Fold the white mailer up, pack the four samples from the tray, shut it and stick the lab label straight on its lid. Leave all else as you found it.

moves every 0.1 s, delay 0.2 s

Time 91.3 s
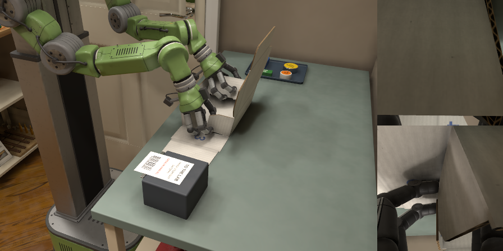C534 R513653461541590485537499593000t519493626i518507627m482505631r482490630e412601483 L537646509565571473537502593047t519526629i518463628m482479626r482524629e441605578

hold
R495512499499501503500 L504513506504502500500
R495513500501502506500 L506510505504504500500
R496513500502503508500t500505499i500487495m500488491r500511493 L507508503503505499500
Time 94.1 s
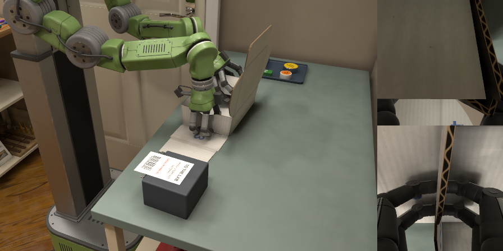C534 R512655463509600496544500590000t519492627i518505627m482503627r482490627e430595479 L540645509562572468547499588062t519535634i518456644m482466634r482535635e442605578

R497512500503500506500 Li500504493
Lt500501501m500499501
Li500501498
hold
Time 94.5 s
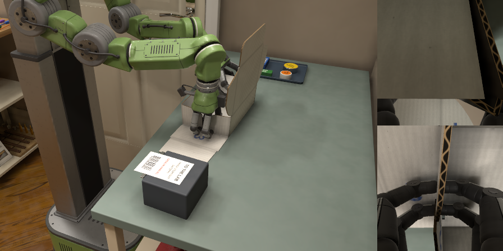C534 R512656463501600500544500590000t519492627i518505627m482503627r482490626e436593478 L540645509562571468547499588055t519535635i518464637m482462637r482536636e442605578

Lm500501500
Lm500502499
hold
Lm500502499
Lm500503499
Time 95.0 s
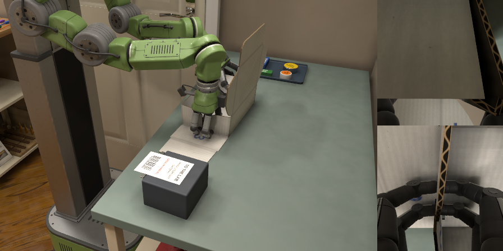C534 R512656463501600500544500590000t519492627i518505627m482503627r482490626e436593478 L540645509562571468547499588056t519536636i518464636m482462637r482536636e442605578

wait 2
L499499496t500504506i500494508m500497508r500506508
L498498493t500511511i500490510m500491512r500510510
L498498491t500515510i500484509m500483512r500515509
L497500492t500512505i500489504m500484506r500511504
L497500492t500507501m500492501
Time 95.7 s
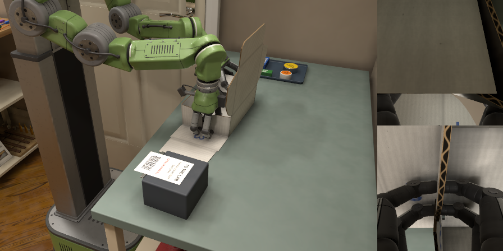C534 R512656463501600500544500590000t519492627i518505627m482503627r482490626e436593478 L539644508562571468547499588066t519540642i518458642m482459643r482542642e442605577

L497501493t500509501i500513500m500507499r500488500
L498501494t500504501i500518500m500514498r500482500
L498501495500500501500t500501501i500517498m500514499r500483498
L497498497501500507500t500494500i500510493m500512498r500488492
